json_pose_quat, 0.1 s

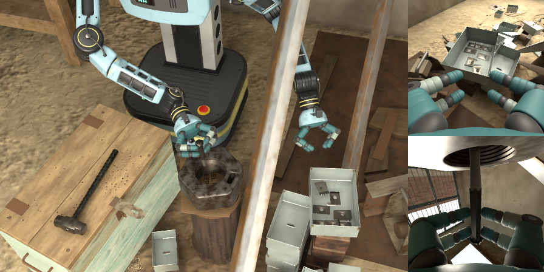R 510 271 514, 71 70 -6, -70 71 8, 11, tips 19 -14 108, 19 13 108, -19 13 108, -19 -13 109. L 316 572 380, 72 40 -56, 49 -87 1, 37, tips 19 27 111, 19 -27 111, -19 -27 111, -19 27 111. Camera 1283 630 1647, -57 -26 -78, -32 94 -8
{"right": {"position": [0.510, 0.271, 0.514], "rotation": [0.622, -0.248, 0.686, 0.286], "gripper": 0.011, "thumb": [0.019, -0.014, 0.108], "index": [0.019, 0.013, 0.108], "middle": [-0.019, 0.013, 0.108], "ring": [-0.019, -0.013, 0.109]}, "left": {"position": [0.316, 0.572, 0.380], "rotation": [0.116, -0.855, -0.226, -0.452], "gripper": 0.037, "thumb": [0.019, 0.027, 0.111], "index": [0.019, -0.027, 0.111], "middle": [-0.019, -0.027, 0.111], "ring": [-0.019, 0.027, 0.111]}}

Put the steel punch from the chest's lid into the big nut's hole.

{"right": {"position": [0.504, 0.277, 0.479], "rotation": [0.626, -0.302, 0.657, 0.294], "gripper": 0.000, "thumb": [0.019, -0.010, 0.105], "index": [0.019, 0.007, 0.103], "middle": [-0.019, 0.006, 0.103], "ring": [-0.019, -0.005, 0.103]}, "left": {"ring": [-0.019, 0.026, 0.111]}}
